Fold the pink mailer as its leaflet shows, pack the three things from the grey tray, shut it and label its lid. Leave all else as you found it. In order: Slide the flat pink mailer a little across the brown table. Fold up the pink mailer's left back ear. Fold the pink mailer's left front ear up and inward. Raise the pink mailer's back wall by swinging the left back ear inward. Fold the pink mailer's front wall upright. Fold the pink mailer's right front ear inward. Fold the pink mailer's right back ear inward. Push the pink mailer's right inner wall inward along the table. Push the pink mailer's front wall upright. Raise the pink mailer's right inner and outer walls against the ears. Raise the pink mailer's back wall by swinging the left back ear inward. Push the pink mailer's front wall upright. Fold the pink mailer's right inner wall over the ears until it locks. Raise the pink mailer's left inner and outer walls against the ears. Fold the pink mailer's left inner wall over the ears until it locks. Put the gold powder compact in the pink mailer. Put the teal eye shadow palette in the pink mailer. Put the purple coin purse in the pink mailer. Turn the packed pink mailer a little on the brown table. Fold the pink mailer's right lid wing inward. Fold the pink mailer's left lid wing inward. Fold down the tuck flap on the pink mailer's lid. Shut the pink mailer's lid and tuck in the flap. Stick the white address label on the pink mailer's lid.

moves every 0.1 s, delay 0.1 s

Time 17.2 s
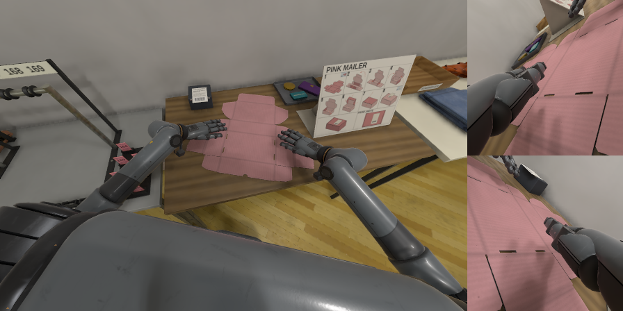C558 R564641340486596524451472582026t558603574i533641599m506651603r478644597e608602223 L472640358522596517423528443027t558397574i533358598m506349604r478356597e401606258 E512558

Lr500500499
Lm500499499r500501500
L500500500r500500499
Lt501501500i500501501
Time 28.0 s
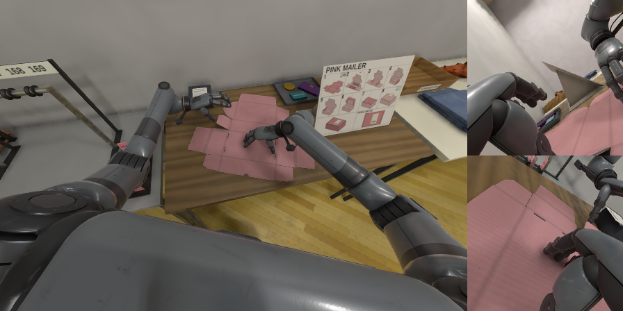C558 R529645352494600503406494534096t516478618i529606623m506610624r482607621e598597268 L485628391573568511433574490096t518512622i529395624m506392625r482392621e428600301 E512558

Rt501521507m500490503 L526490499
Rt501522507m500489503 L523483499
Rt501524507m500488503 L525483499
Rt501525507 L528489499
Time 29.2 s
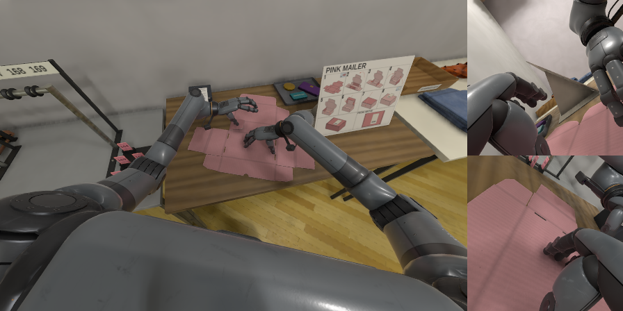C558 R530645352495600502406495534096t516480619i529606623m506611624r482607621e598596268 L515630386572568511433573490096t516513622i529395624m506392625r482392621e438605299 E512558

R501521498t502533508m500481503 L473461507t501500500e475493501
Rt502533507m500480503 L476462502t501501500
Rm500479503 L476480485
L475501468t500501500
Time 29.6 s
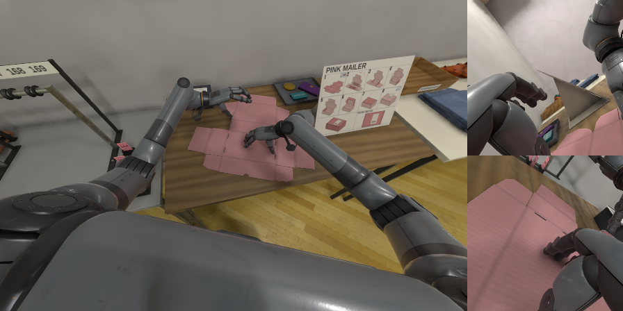C558 R530645352495600502406495534096t517482619i529606623m506611624r482607621e598596268 L505615386572568512433573490096t517512622i529395624m506392625r482392621e429603298 E512558

Rt502531507m500479503 L474511459499500501500
R500521499t502531507m500479503 L474513458
Rt502532507m500478503 L474515458
Rt502533507 L474515458499501500500
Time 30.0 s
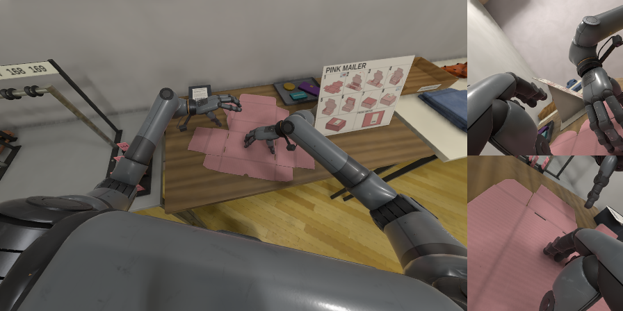C558 R530645352495600502406495533096t517482620i529606623m506609624r482607621e598596268 L494616370571569512431572489096t517513622i529395624m506392625r482392621e417609281 E512558

L474516458499501501500
R500521498t501533507 L475516459e480499455
Rm500479502 L475517460e483498456
Rm500479502 L476519464
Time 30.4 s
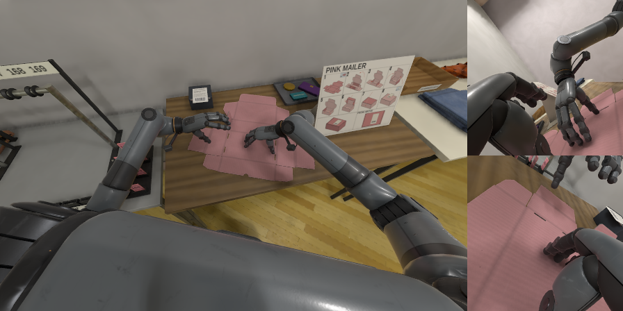C558 R530645352495600502406494533096t517482620i529606623m506608625r482607621e598596268 L483622350570570512431571490096t517513622i529395624m506392625r482392621e408610262 E512558

L481523474499501498500
Rm500479502 L487524484499501497500
L493517494
hold
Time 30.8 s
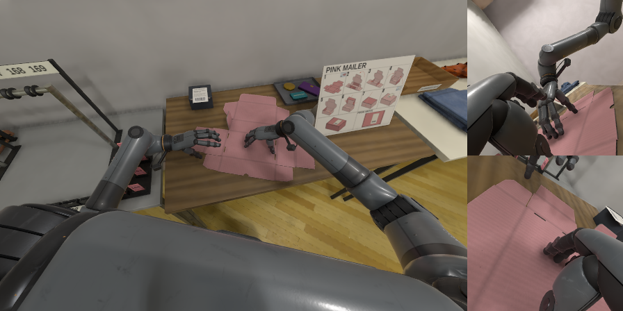C558 R530645352495600503406494534096t516482620i529606623m506607625r482607621e598596268 L474629337572568512432573490096t517513622i529395624m506392625r482392621e406610247 E512558

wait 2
Rm500480502
hold
L500503504
L501504506
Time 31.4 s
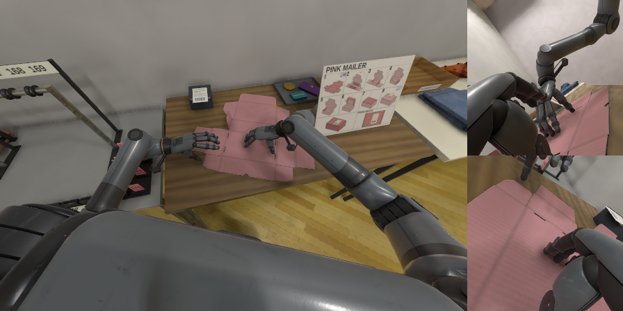C558 R530645352495600503406494534096t516482620i529606623m506607625r482607621e598596268 L474631337572568511432573490096t517513622i529395624m506392625r482392621e406610247 E512558

L502504506
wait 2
Rm500481502
hold
L500503503
L500505504
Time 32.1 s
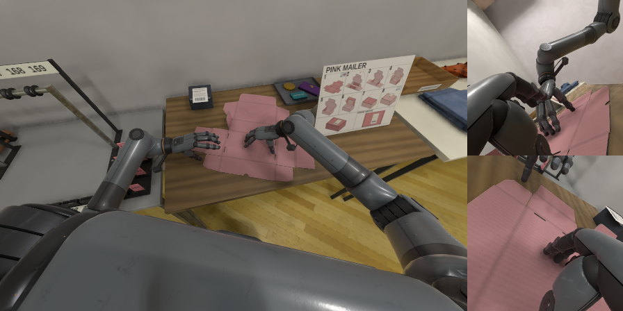C558 R530645352495600503406494534096t516482620i529606623m506607624r482607621e598596268 L474631337572568511432573490096t517513622i529395624m506392625r482392621e407611248 E512558

L501507504
Rt501533507 L502508504
L501508503
L500502503
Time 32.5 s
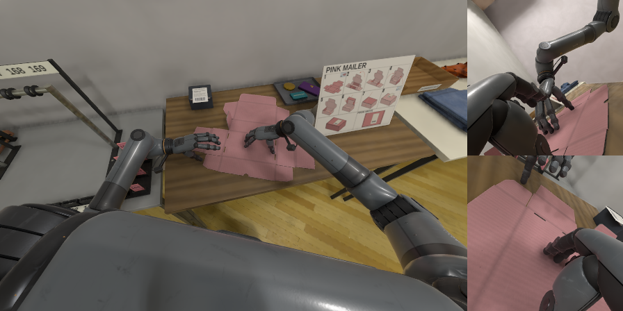C558 R530645352495600503406494534096t516482620i529606623m506607624r482607621e598596268 L474633338572568511433573490096t517513622i529395624m506392625r482392621e407611248 E512558

hold
Rm500482502
hold
hold
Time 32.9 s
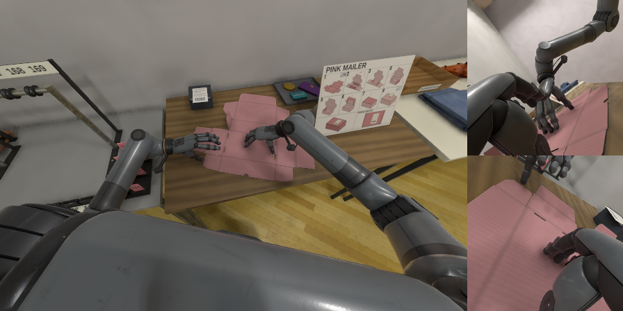C558 R530645352495600503406494534096t516482620i529606623m506606624r482607621e598596268 L474633338572568511432573490096t517513622i529395624m506392625r482392621e407611248 E512558

hold
Rm500482503 L509502502
L518502501
Rm500483503 L518502501
L513502501
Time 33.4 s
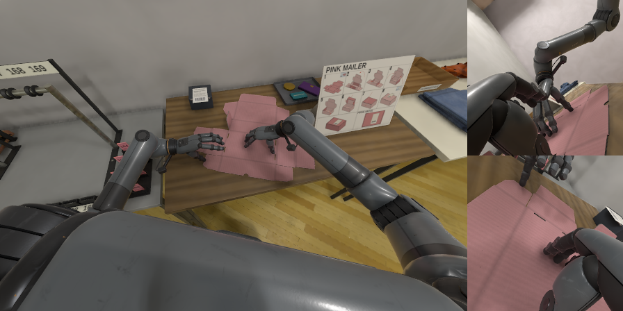C558 R530645352495600503406494534096t516482620i529606623m506606625r482607621e598596268 L479633337572569511432573490096t516516621i529395624m506392625r482392621e408612248 E512558

L509501502t502495502
L506499502t503492503
Rm500484502 L505496503t504490505
L504494503t505487505
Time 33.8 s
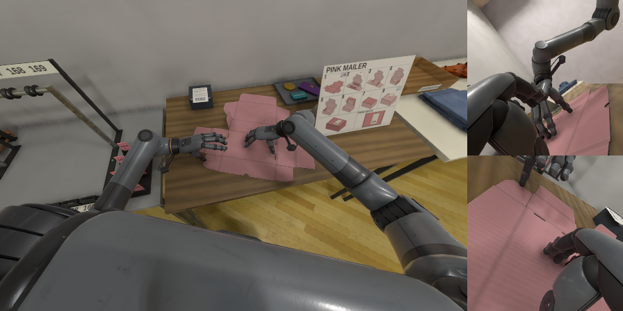C558 R530644352494600503406494534096t516482620i529606623m506606625r482607621e598596268 L481632337571569511431572490096t514522618i529395624m506392625r482392621e408612248 E512558

L504496502t505484506
Rt502533507 Lt505482507
Rm500485502 Lt506481507
Lt506480507
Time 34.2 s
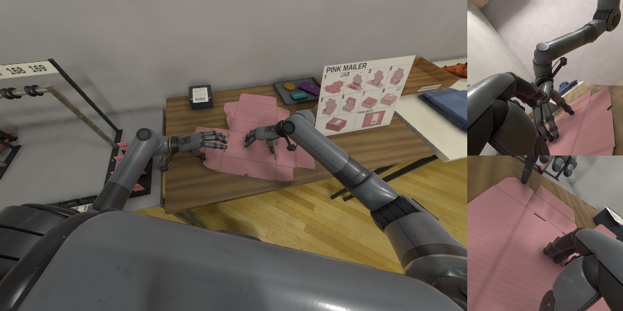C558 R530644352495600503406494534096t516482620i529606623m506606625r482607621e598596268 L481630337571570511431572490096t515520619i529395624m506392625r482392621e408611248 E512558

Lt507479507
Rm500486502 L506500502t507479507
L509492502t507478507
L514484501499500497500t507477507
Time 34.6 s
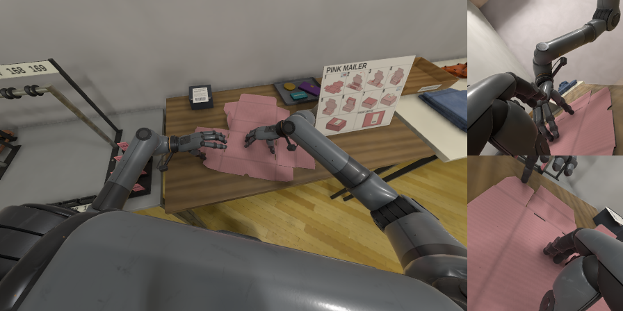C558 R530644352495600503406494534096t516482620i529606623m506606625r482607621e599596268 L481629337570570511431571490096t515519619i529395624m506392625r482392621e408611248 E512558

Rm500487502 L519481500t507475507
L523482499t507474507
Rt502533507 L527488498t507473507
Rm500488501 L526494499t507474506
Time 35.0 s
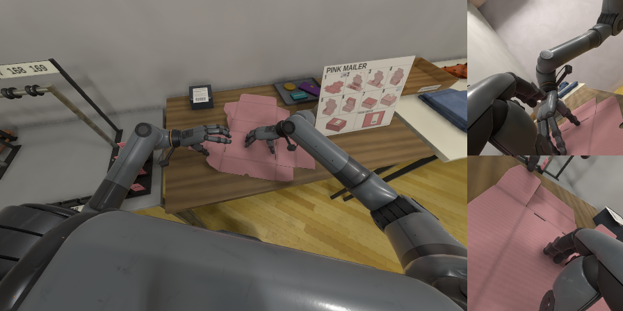C558 R531645352495600503406494534096t516483620i529606623m506606625r482607621e599596268 L486619336570571512430571491096t517515621i529395624m506392625r482392621e406610250 E512558

Rt502533507 L507499503
R500521499 L482501508499500495500t503491501
L467507510t498509499
Rm500487502 L466521509t495518497
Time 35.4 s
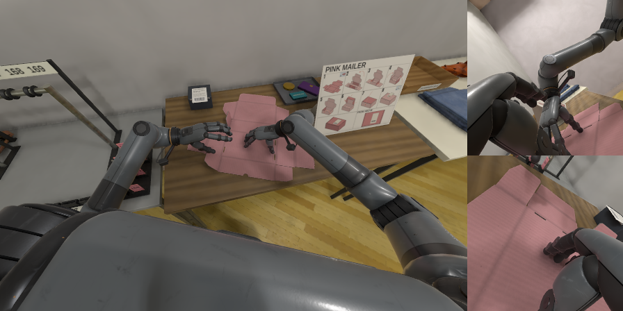C558 R530644351496600502406495533096t516485621i529606623m506607624r482607621e598596268 L484617336571569511432572490082t523492626i529395624m506392625r482392621e406610249 E512558

R499521499 L476534507t495519496
L488537506
R499521499498499502500t503531506m500487503 L507524502t498506498
L522507500e503502500
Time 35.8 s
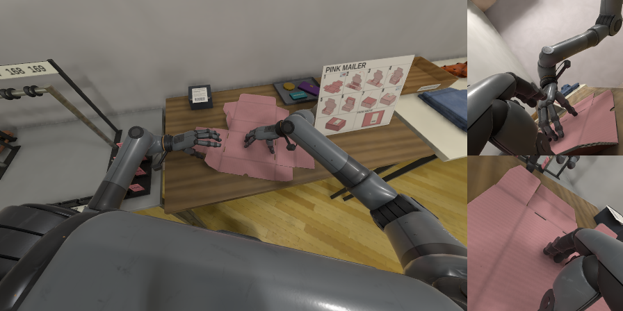C558 R530644352496600502406495533096t516484621i529606623m506607624r482607621e598596268 L476629338573568511433573490096t518511623i529395624m506392625r482392621e407611248 E512558

L526491499
L523482500
L524482499
R499521499 L527487499
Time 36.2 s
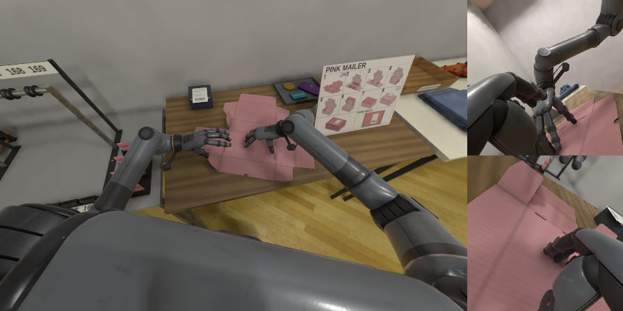C558 R530644352495600502406495533096t517485621i529606623m506607625r482607621e598596268 L486624336572568511432573490096t517513622i529395624m506392625r482392621e408612249 E512558

Rt502531506m500488502 L530495499
L531502498
L529510498
Rt502532506 L526517499
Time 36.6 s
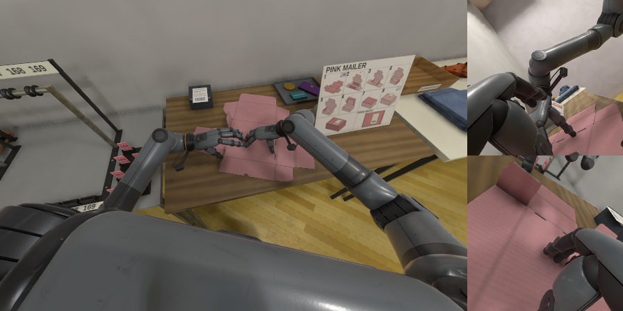C558 R530644352495600502406495533096t517484621i529606623m506607625r482607621e598596268 L499622334572568511432573490096t517514621i529395624m506392625r482392621e410613250 E512558

L521524500
L514523501
L495501504t500498501
Rt501533506 L477475507
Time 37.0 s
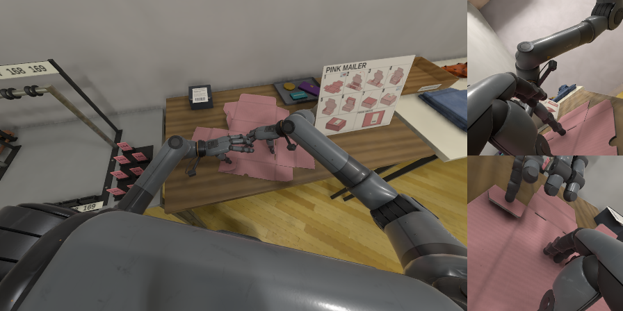C558 R530644352495600502406495533096t517485621i529606623m506607625r482607621e598596268 L506630333572568511433573490096t517513622i529395624m506392625r482392621e414615250 E512558

Rm500488502 L471460507
L474462504500502501500
L472485493500507506500t500501500
Rm500489502 L468511482500512510500
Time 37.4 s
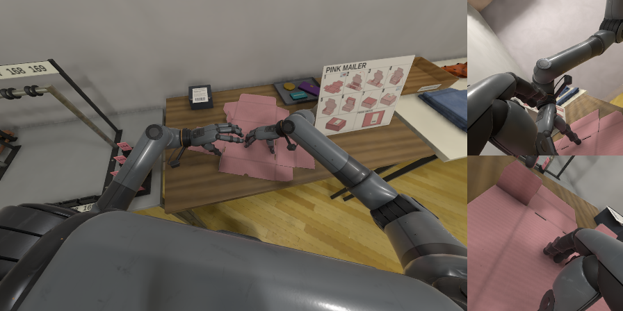C558 R530644352495600502406495533096t517485621i529606623m506607625r482607621e598596268 L494614333571569510431572492096t517512622i529395624m506392625r482392621e408612251 E512558

L466524478500514512500
Rt502534506 L466526477500514512500
L466526477499515513500
L467526478499515513500
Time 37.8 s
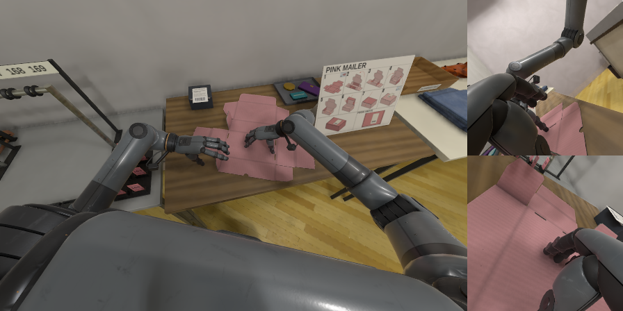C558 R530644352496600502406495533096t517485621i529606623m506607625r482607621e598596268 L480623321559581498419559508096t517513622i529395624m506392625r482392621e400606248 E512558

L469524480500514512500
L473521483500512510500
L484513491499507507500
L495506499499503503500
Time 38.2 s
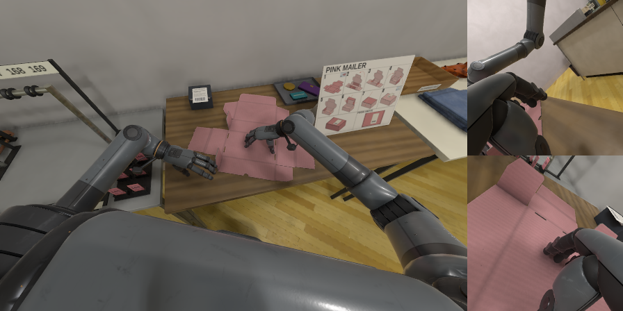C558 R530644352496600502406495533096t517485621i529606623m506607624r482607621e598596268 L467632312544589489414545523096t517513622i529395624m506392625r482392621e393599246 E512558

Rt501534506
hold
Rt501535506
hold
hold
Rt501534506m500488503
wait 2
Rt501533505
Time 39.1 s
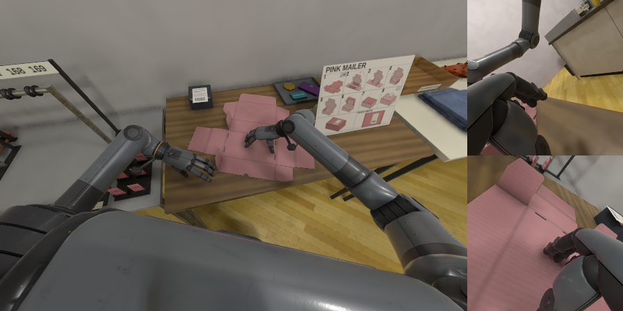C558 R530644352496600502406495533096t517486621i529606623m506607625r482607621e598596268 L467632311542590488413544524096t517513622i529395624m506392625r482392621e393599246 E512558

Rm500488502
Rt501532505
hold
hold
Rt501533505m500488502
hold
Rt502534505
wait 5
Rt501533505
Rt501532505m500487501
hold
Rt501531505
Rt501531506
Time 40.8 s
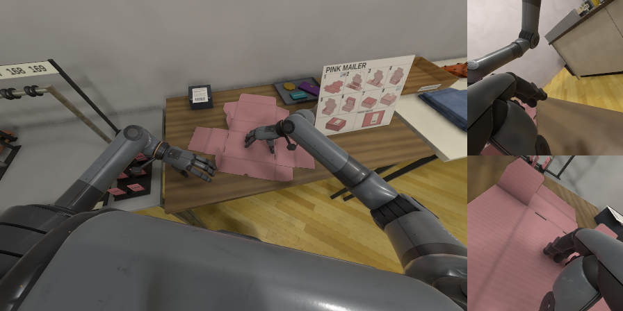C558 R530644352496600502406495533096t517485621i529606623m506607624r482607621e598596268 L467632311542590488413544524096t517513622i529395624m506392625r482392621e393599246 E512558

Rt501530506
hold
Rt501530506m500488503
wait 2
Rt501531506
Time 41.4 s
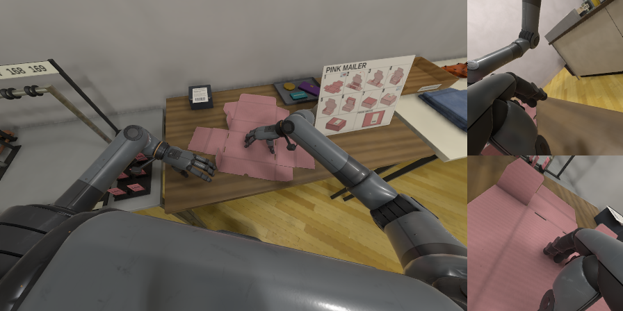C558 R530644352495600502406495533096t517484621i529606623m506607624r482607621e598596268 L467632311542590488413544524096t517513622i529395624m506392625r482392621e393599246 E512558

hold
hold
Rt501532506
hold
hold
Rt501533506
Rm500489503
hold
Rt501534506
hold
hold
hold
Rt502534505m500488502
hold
hold
Rt502535505
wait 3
Rt501534505m500488501
hold
Rt501533505
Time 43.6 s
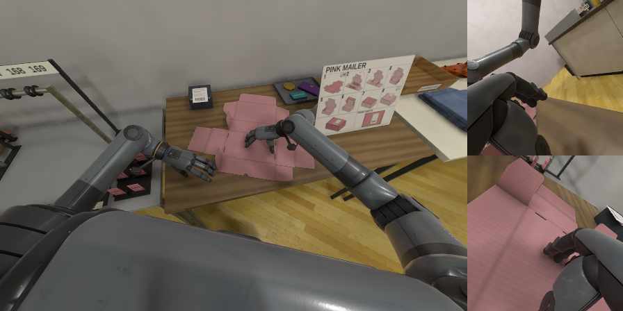C558 R530644352496600502406495533096t517486621i529606623m506608624r482607621e598596268 L467632311542590488413544524096t517513622i529395624m506392625r482392621e393599246 E512558

Rm500487502 Lt502499500i500498499
Rt501532505 Lt524484503i501494498m500496499r500499500
Lt552455495i503477487m500483496r499491497
Rt501531505 Lt559426476i504468479m500471490r498479490
Lt532410457i503471479m500463481r497472484
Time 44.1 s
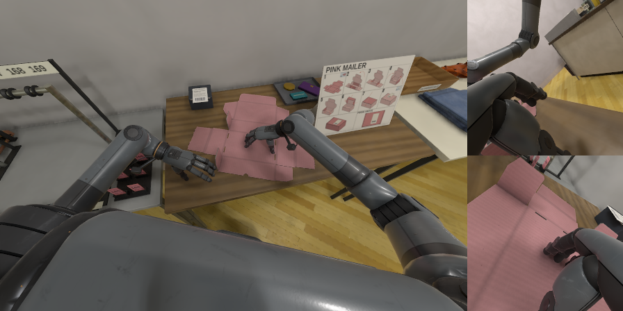C558 R530644352496600502406496533096t517485621i529606623m506608624r482607621e598596268 L467632311542590488413544524094t540500624i529390622m506387624r482390620e393599246 E512558

Rt501530506 Lt494421455i503478480m500472481r497474481
Lt477451471i501489488
Rt501529506m500487503 Lm500493493r499491491
Li500497496m500497497
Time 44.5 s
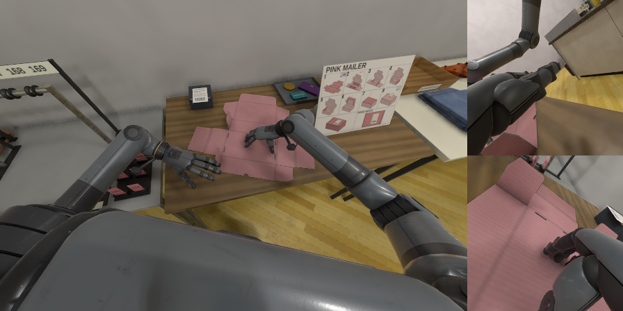C558 R530644352496600502406495533096t517485621i529606623m506607624r482607621e598596268 L467632311542590488413544524031t569403576i533361601m506350604r479360601e393599246 E512558

L500505504t496498500
Rt501530506 L501516504t498499500
L502528505
L503537506
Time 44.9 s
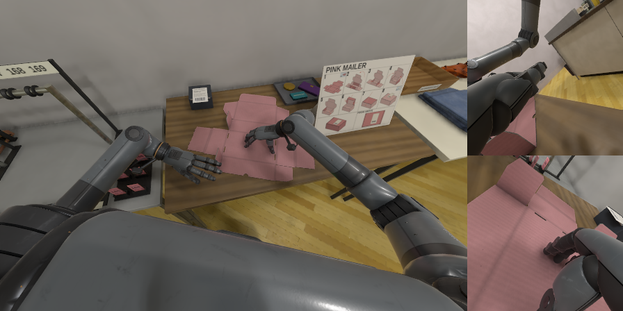C558 R530644352495600502406495533096t517485621i529606623m506607625r482607621e598596268 L467635311542590488414544524027t559397574i533361601m506347601r478355597e393599246 E512558

Rt501531506 L503542506
L504543505500501500500
Rm500488502 L504537507
L503521514
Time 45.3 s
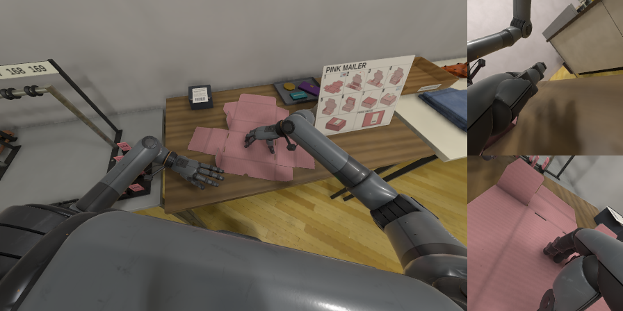C558 R530644352495600502406495533096t517485621i529606623m506607625r482607621e598596268 L468651313543590488414544525026t558397574i533361601m506347601r478355597e397603248 E512558

Rt501532505 L503504519498500500500
L504492518495499499500
L505486516493498497500
Rt501532505 L506484517491498496500r500501501
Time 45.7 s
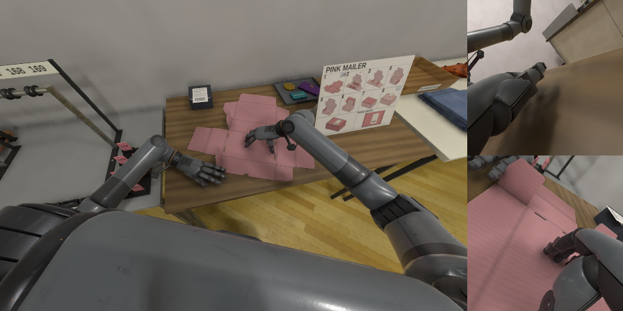C558 R530644352496600502406495533096t517485621i529606623m506607625r482607621e598596268 L470654318543589485414546524026t558397574i533361601m506347601r478355597e400606254 E512558

Rm500489502 L508485518490497496500
L509487519490495496500
Rt501530505 L510489519490494497500r500499498
Rm500491502 L511492520489493498500r500499498
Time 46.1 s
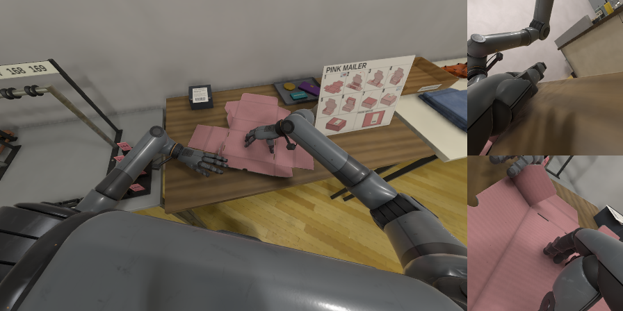C558 R530644352496600502406496534096t517488622i529606623m506605625r482607621e598596269 L473647322550584477417554516026t558397574i533361601m506347601r478356598e403607260 E512558

Rt501528505 L512496521489492498500
L512499522489491499500
Rt501527505m500491502 L511502521489492500500r500501501
Rt501526505 L510505518490493501500r500503503e504500511
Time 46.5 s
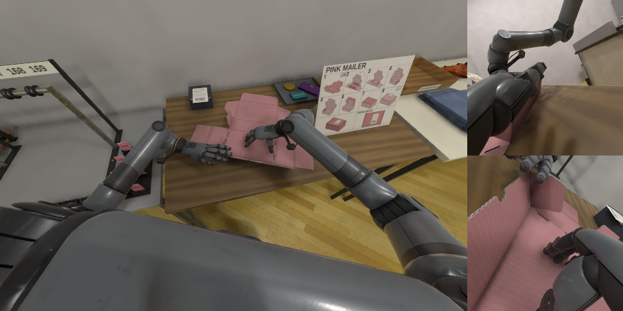C558 R530644352496600502406496534096t517488622i529606623m506606625r482607621e598596269 L478644329556578472419558501026t558397574i533361601m506347601r478354594e406608265 E512558

Rm500492502 L508507515492494502500r500504505
Rt501525504 L505509512493496502500r501505506
Rt501524504 L504510509493497502500r501506508
Rt501523504 L504511508493497502500
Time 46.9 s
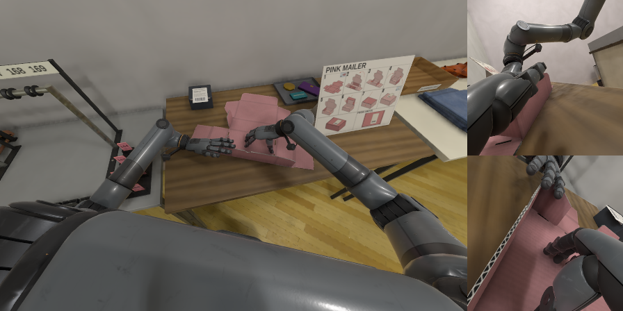C558 R530644352496600502406495534096t517489622i529606623m506606625r482607621e598596269 L482643335558575470420559490027t558397574i533361601m506347601r478353592e408609268 E512558

L502506509494497503500
Rt501523504m500493501 L497488512494498503500
L493473519494498503500m500501502
Rt502522504 L496470533495497504500m500501501r500503504
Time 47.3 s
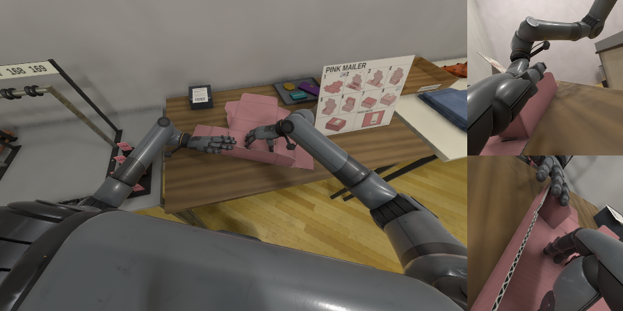C558 R530644352496600502406496534096t517488622i529606623m506606625r482607621e598596269 L482641338559574468419557484027t558397574i533361601m506347601r478357598e408608270 E512558

Rm500494502 L500478543495495506500r500499500
Rm500495502 L504487550494494507500r500497497
L506493552495493508500m500499499
Rt501522505 L507495553496492508500
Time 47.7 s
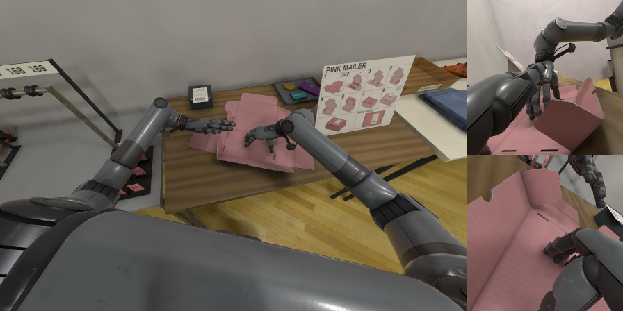C558 R530644352496600502406496534096t517487622i529606623m506605625r482607621e598596269 L482631353555576466417549475026t558397574i533361601m506348602r478357599e410604283 E512558

Rm500496501 L506495551496492508500r500501500
R500521497 L506497545496494507500
L505498537497495505500r500501500
Rt501520504 L503500522499497503500r499495494
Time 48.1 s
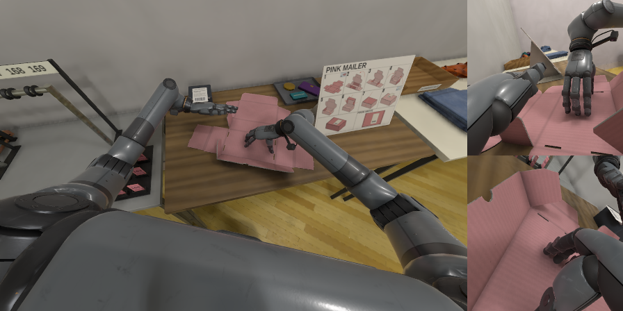C558 R530644352496600502406495534096t517488622i529606623m506606625r482607621e598596268 L484628373550580466415538464027t558397574i533361601m506347601r479360603e417597298 E512558

Rm500497501
Rt501519504m500497502
Rt501519504
Lr500501500
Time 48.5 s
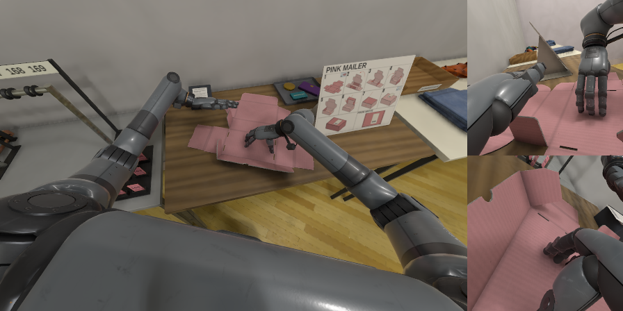C558 R530644352496600502406496534096t517488622i529606623m506606625r482607621e598596268 L485627377549581467415536461027t558397574i533361601m506347601r478358600e420595302 E512558

hold
Rt501518504m500498501 L503503504494499500500
L506503507487497499500r499495494
L509502509482496498500
